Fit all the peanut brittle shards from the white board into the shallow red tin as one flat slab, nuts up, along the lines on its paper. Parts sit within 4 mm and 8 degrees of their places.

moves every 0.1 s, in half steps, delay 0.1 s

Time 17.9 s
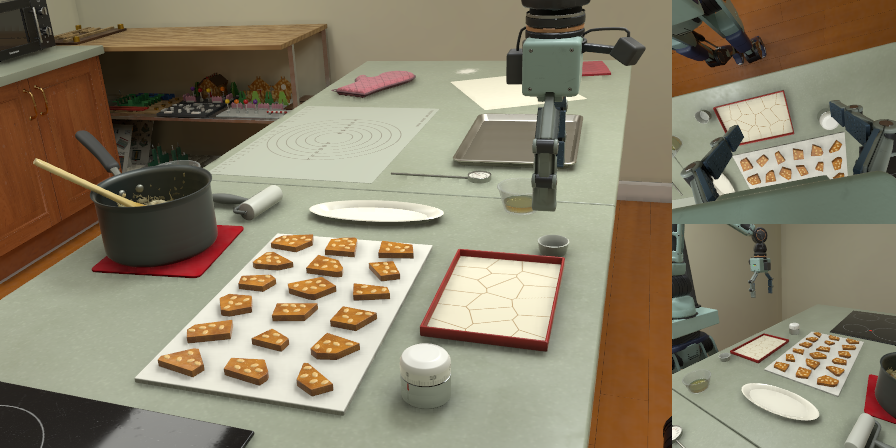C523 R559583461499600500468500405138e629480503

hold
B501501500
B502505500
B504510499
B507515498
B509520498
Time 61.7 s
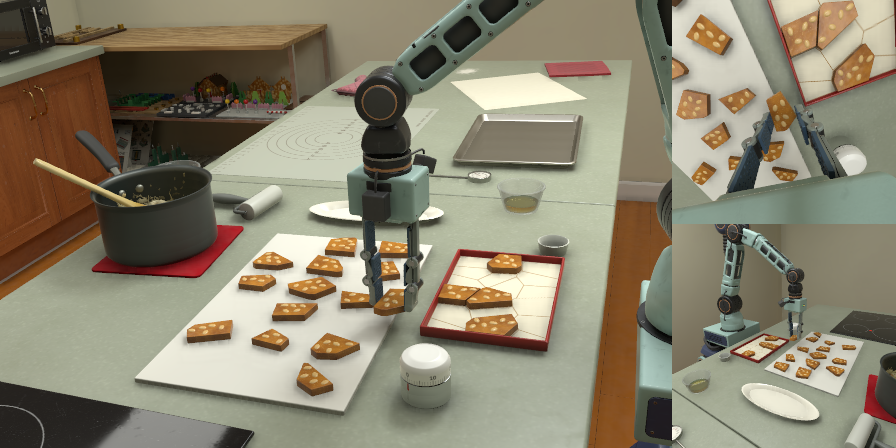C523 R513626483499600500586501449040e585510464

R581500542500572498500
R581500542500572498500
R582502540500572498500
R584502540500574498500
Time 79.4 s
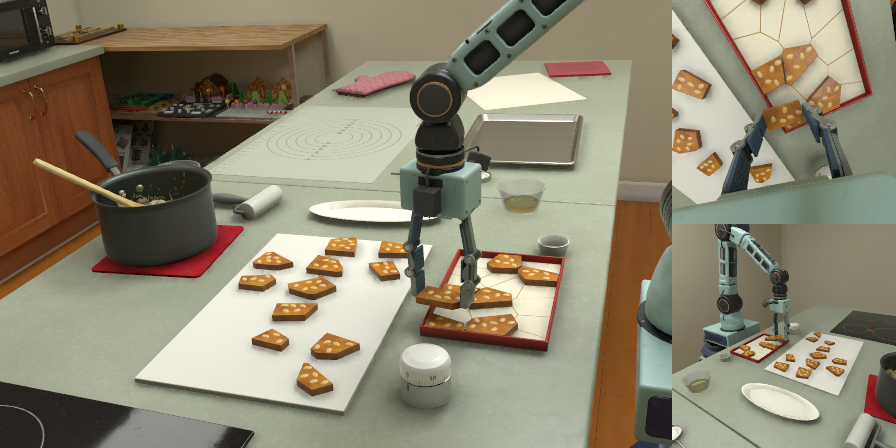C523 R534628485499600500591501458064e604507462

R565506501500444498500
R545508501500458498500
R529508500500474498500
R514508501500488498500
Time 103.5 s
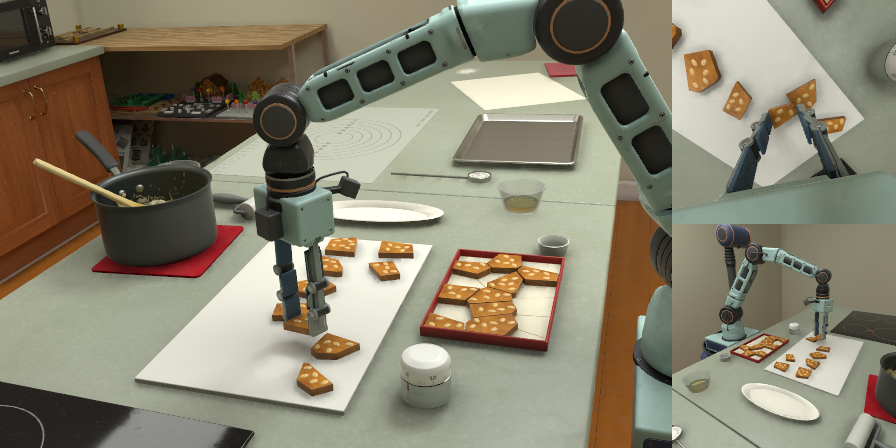C523 R486627473498600501566502425046e570530460

R622494491498494498500
R624496491500494498500
R623498489500494498500
R619500488501494496500
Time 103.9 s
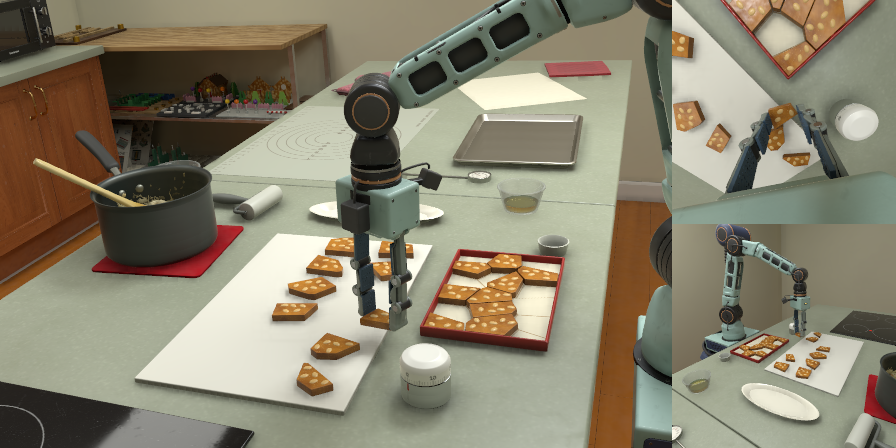C523 R510626471498600501569502428046e589524460

R623502489499492496500
R622502491498492498500
R618504492500494498500
R608506492500496498500
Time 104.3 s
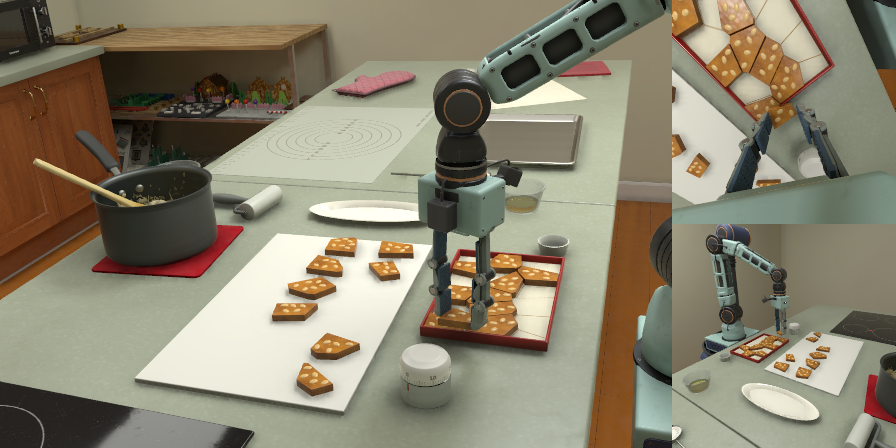C523 R540627468498600501573502432046e622522461

R590506492499496496500e588518508
R564508495
R544510497500498498500
R521508498
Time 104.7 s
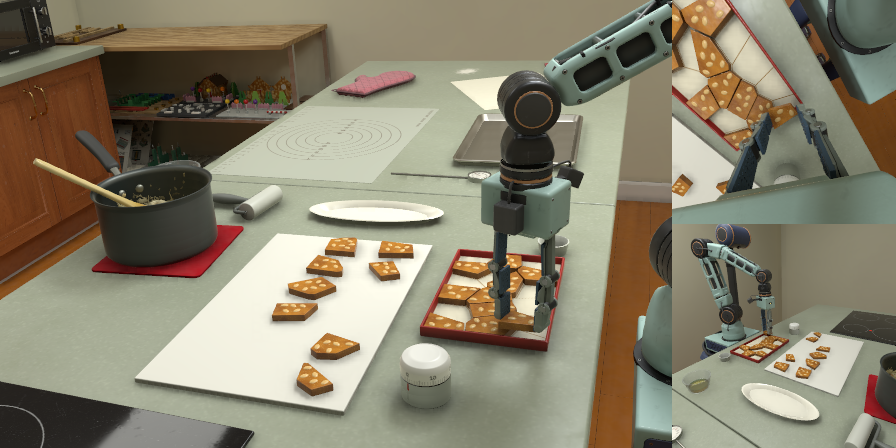C523 R555629467499600500575501434046e637526462

R506506499
hold
hold
hold
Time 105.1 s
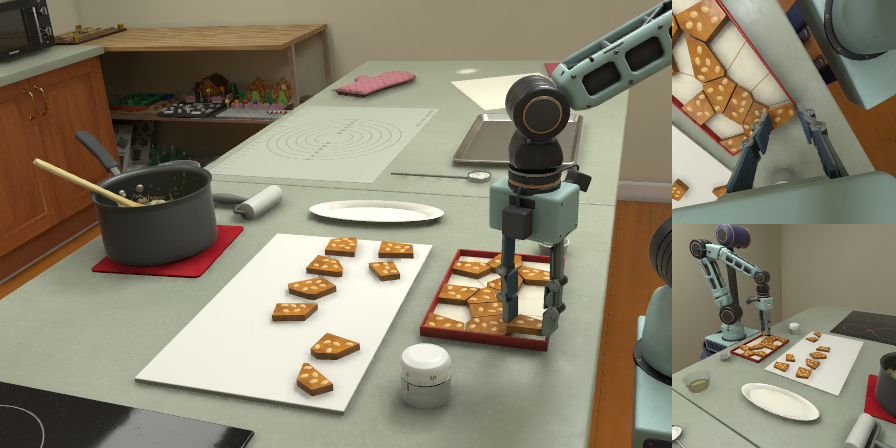C523 R556630467499600501575501434046e637526462

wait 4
R500502500
R500504500498500498500
R500510500
R498512500
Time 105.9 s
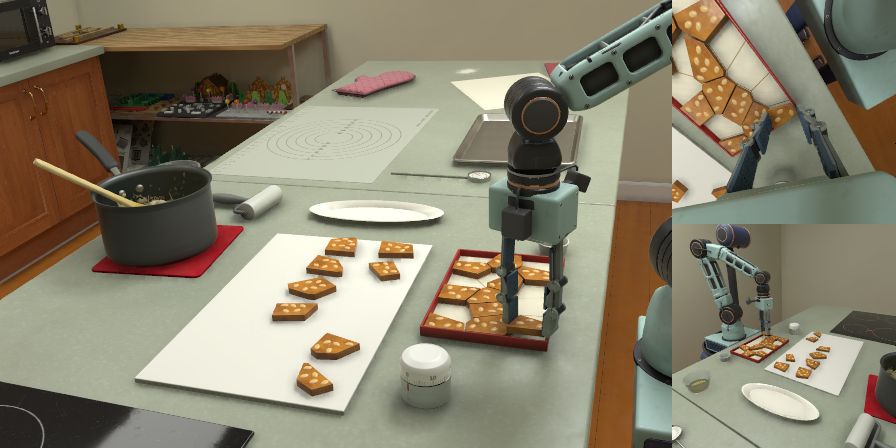C523 R556630467500600500575500434046e637526462

R500510500
hold
R500502500
hold
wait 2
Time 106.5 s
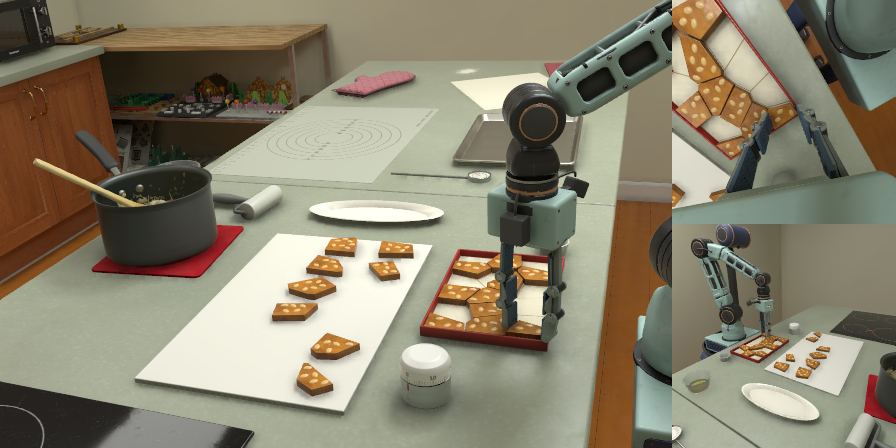C523 R555632467500600500575500434046e635526462

R500500500500500500510
R500500500500500500508
hold
hold
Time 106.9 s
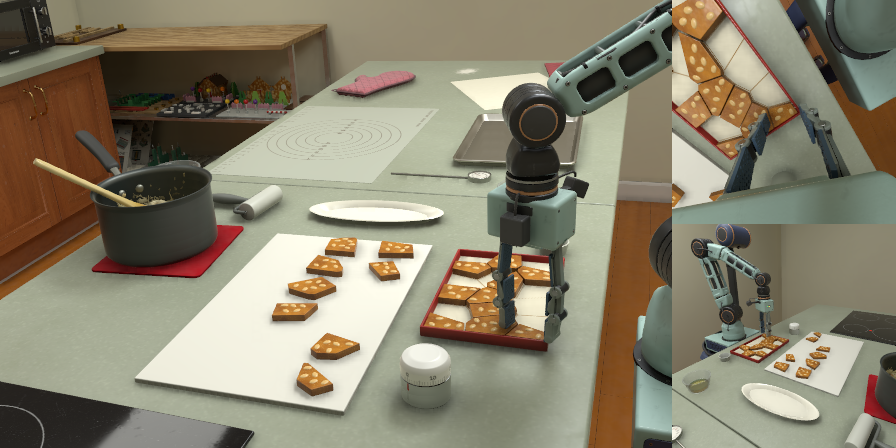C523 R556632467500600500575500434054e635526462

R500492500
R500480500
R485472501500508500506
R461472500500524500500
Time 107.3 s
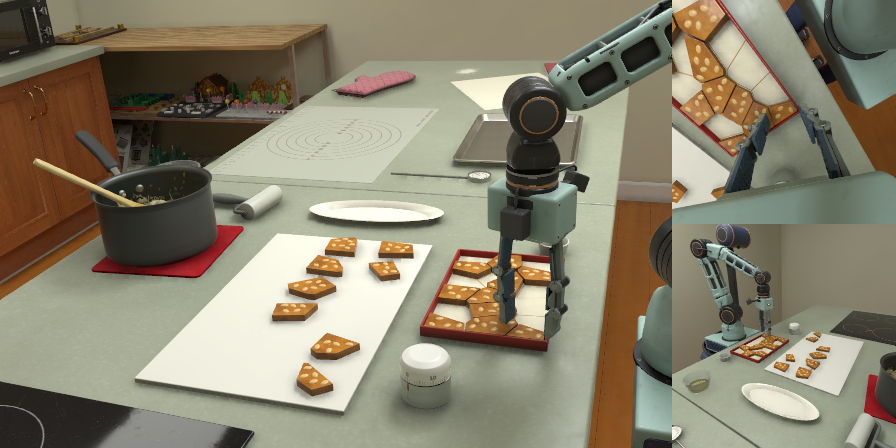C523 R554628467500600500573500432056e636526462

R433464500500542500500
R408446501500558500500
R393446502500566500500
R387470501500570500500
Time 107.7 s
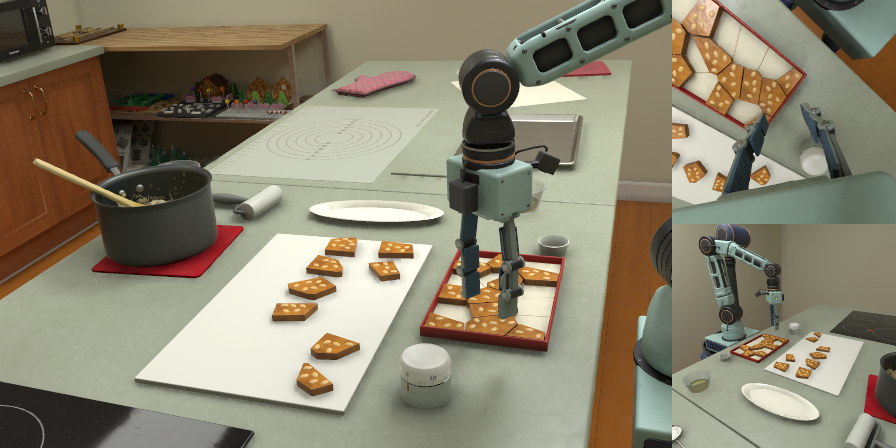C523 R539619467500600500546500411060e625523460

R389492501502570500500
R390500499502568500500
R387502501500570502500
R389504501500570502500
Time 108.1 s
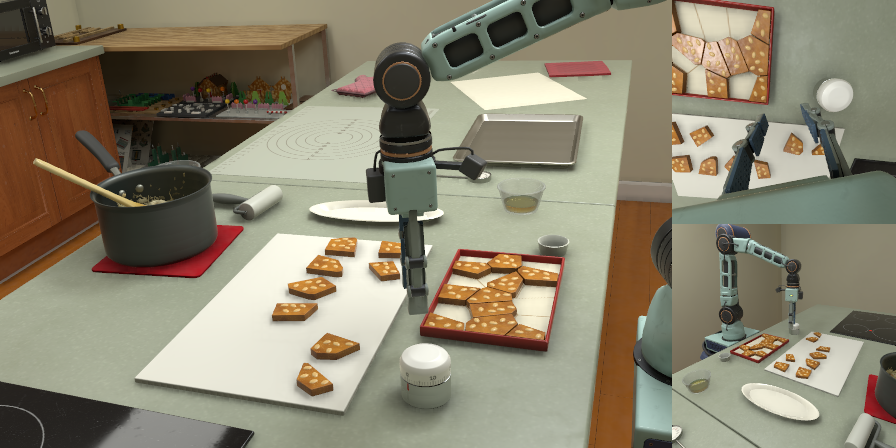C523 R512617467501600500489500401060e595523461

R398518501502566502500
R410544499502556502500
R428548501500546502500
R451532502499532504500
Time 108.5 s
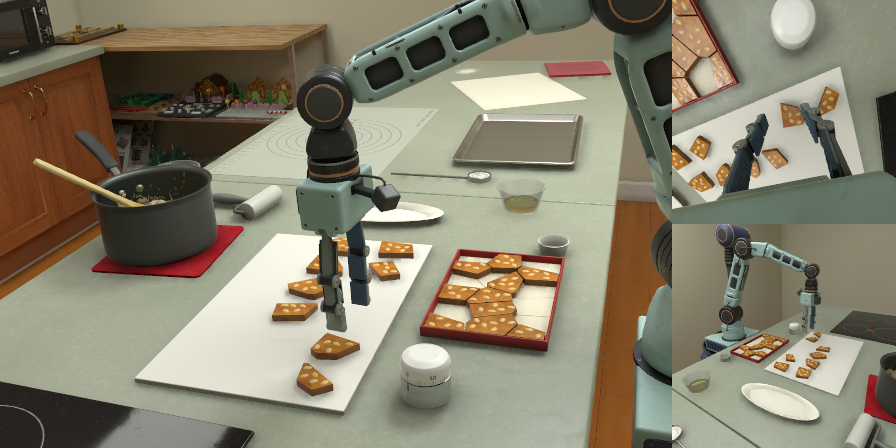C523 R492624467502600500448501415060e574529461

R471516500501518504500
R488508498
R498506500
hold
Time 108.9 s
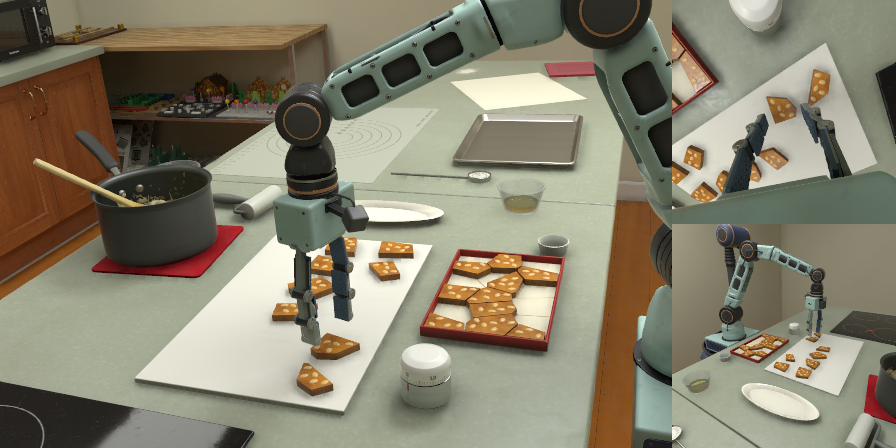C523 R488627467500600500441500419060e571530461

hold
hold
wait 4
R500516500
R500532500
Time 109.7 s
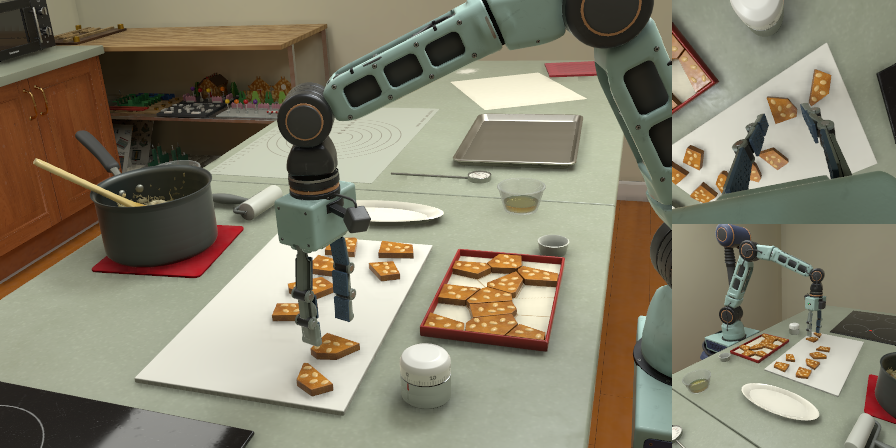C523 R488627467500600500441500419060e572530461

R500532500
R500520500
R500510500
R500506500500500500484
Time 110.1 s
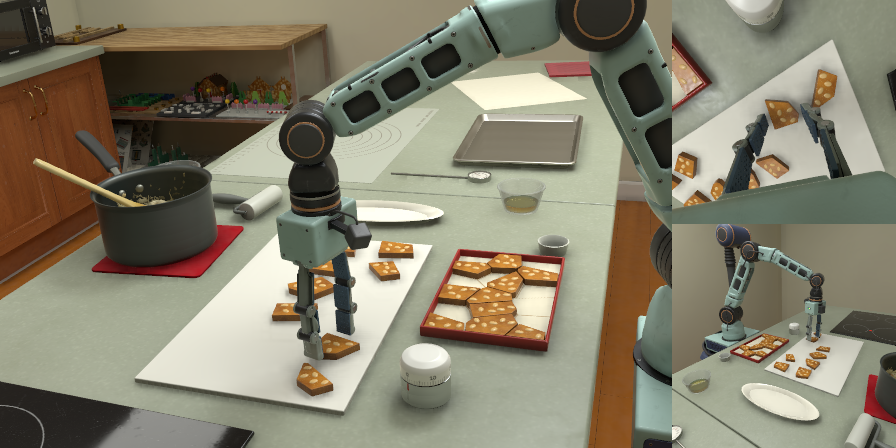C523 R488633467500600500441500419060e570531461

hold
hold
hold
hold
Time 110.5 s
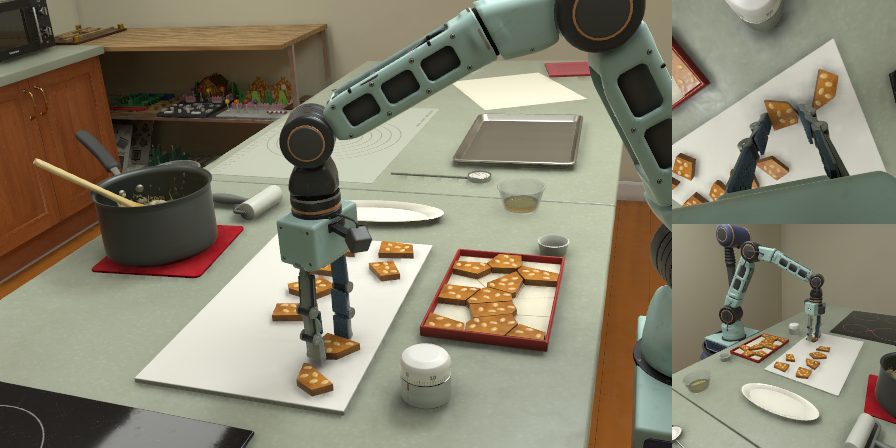C523 R488633467500600500441500419048e569531461

hold
R500498500500500500495
R500484500
R504470501500502500500
R526470503500514500500
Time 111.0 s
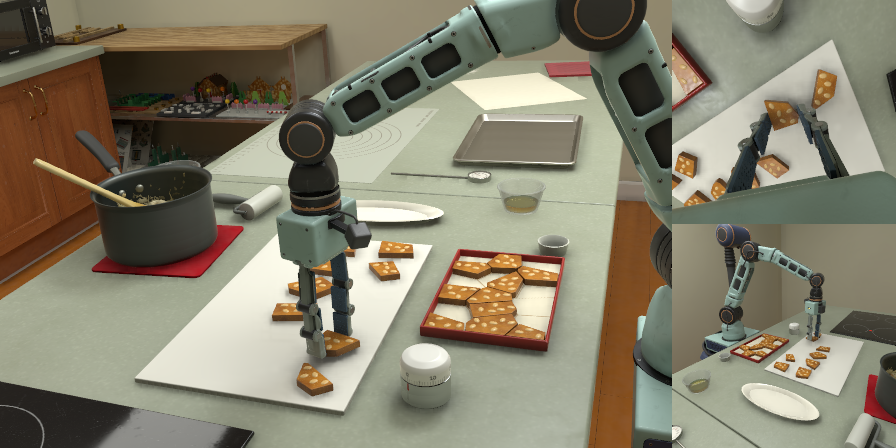C523 R488631467500600500441500419048e570531461

R556480508500530500500
R585486512500544500500
R607488516500556500500
R613492516500560498500
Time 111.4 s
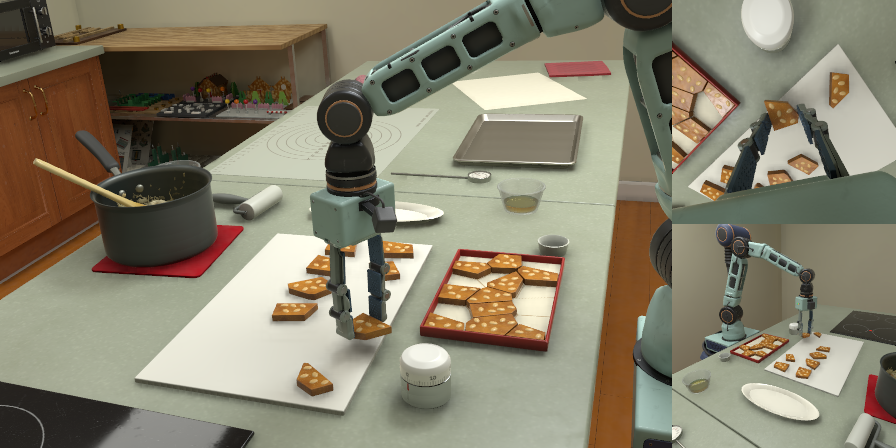C523 R506626470499600500418499442048e588524461

R615496516499560496500
R613498516498560498500
R617500518500560498500
R617502516500560498500
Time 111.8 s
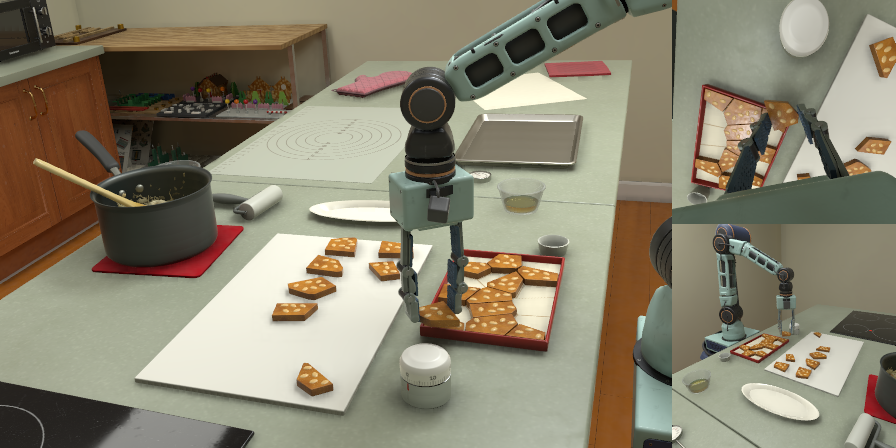C523 R531626474499600500401499484048e612522461

R613504516501560496500
R603506516501556496500
R585508512501544496500
R563510509500534498500e555514491
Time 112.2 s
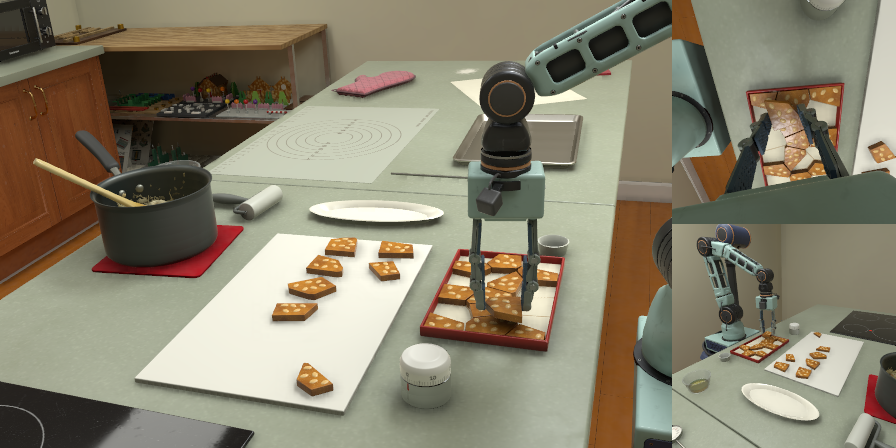C523 R551627476499600500402499521048e629524459

R540510506500522498500e534510495
R518508504498510498500e511504498
R506506501
R500504500
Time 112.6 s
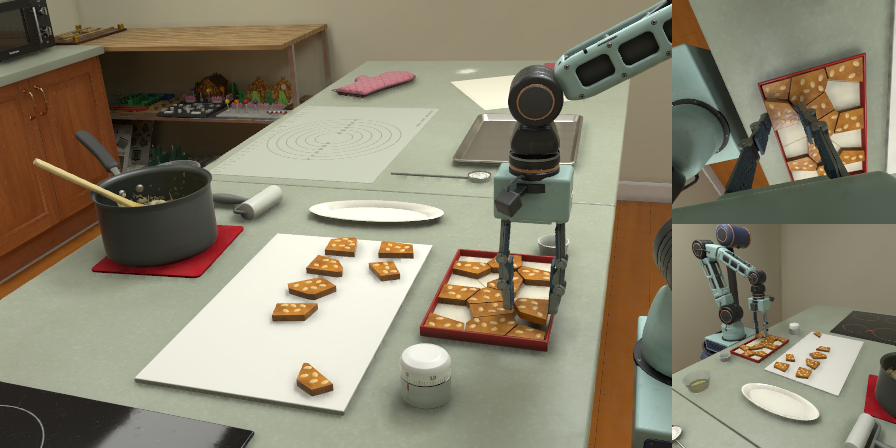C523 R559629478500600499406500535048e638526457

hold
hold
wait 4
R500502500502500500500
R500504500
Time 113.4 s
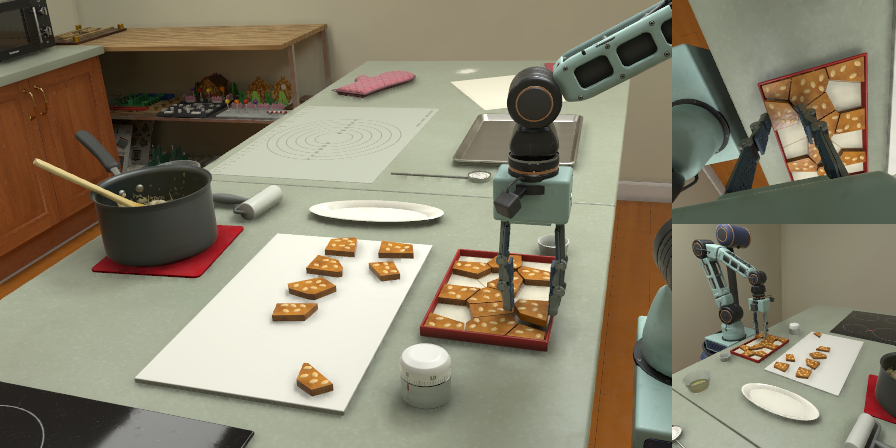C523 R559630478500600499406500535048e637526458

R502508500502500500500
R502512500
R500510500
hold
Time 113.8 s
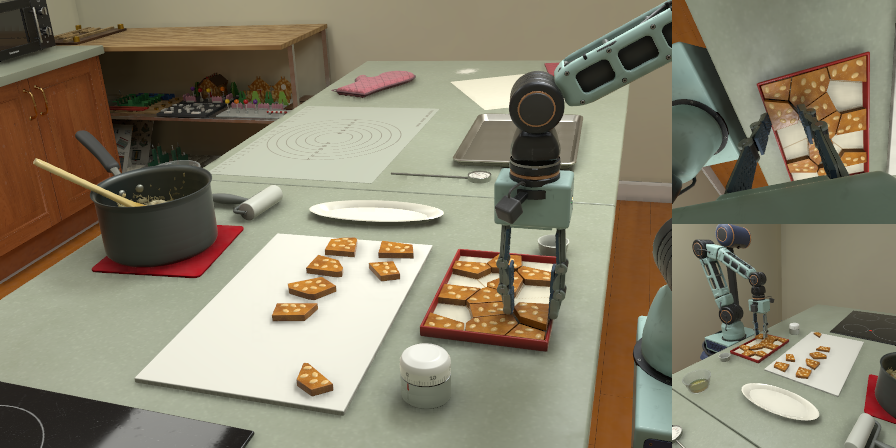C523 R559631477500600501406500535048e637526457

R500502500
hold
hold
hold
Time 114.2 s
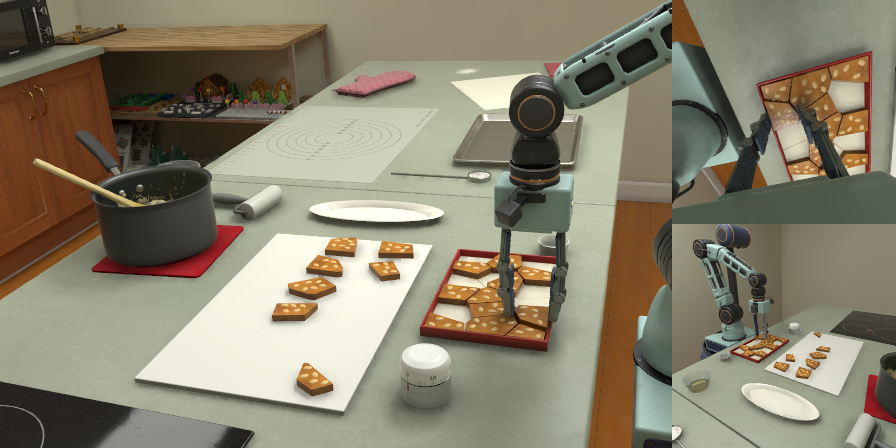C523 R559632477500600501406500535048e636526457

R500500500500500500510
R500500500500500500508
hold
hold
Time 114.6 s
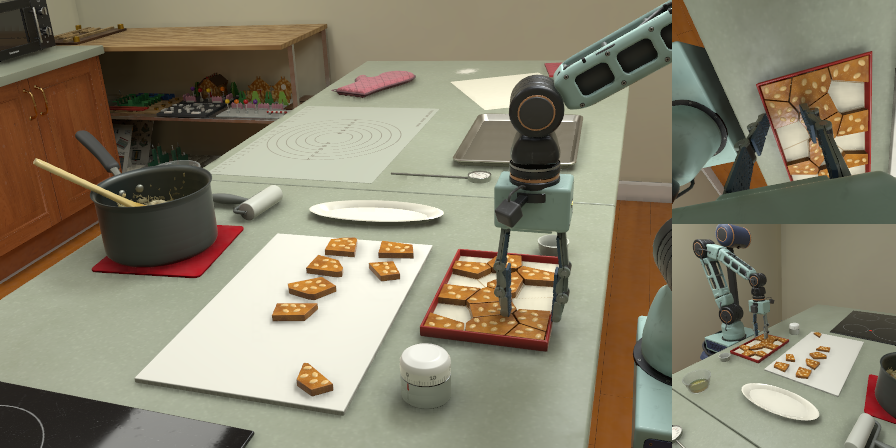C523 R559632477500600501406500535056e636526457

R500492500
R500478500
R486474507500506500508
R462478516500514500500
R433482529500522500500
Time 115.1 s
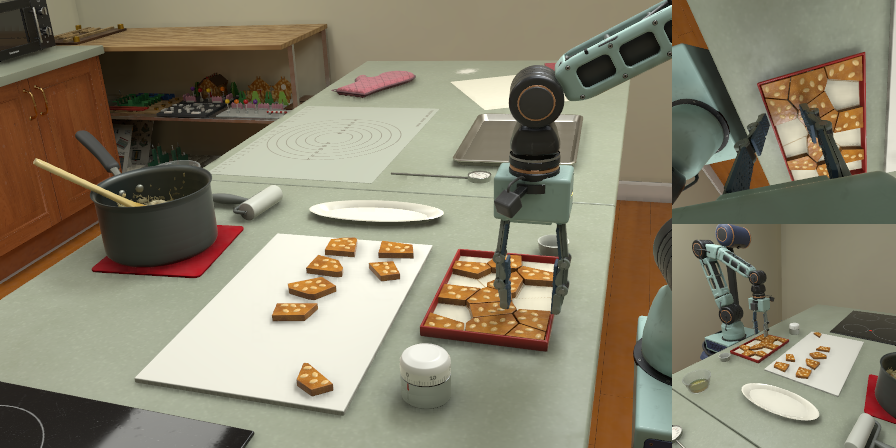C523 R558628478499600501407499536057e637526457

R410486538500530500500
R396488546500536500500
R390490548500538502500
R390492546502538502500
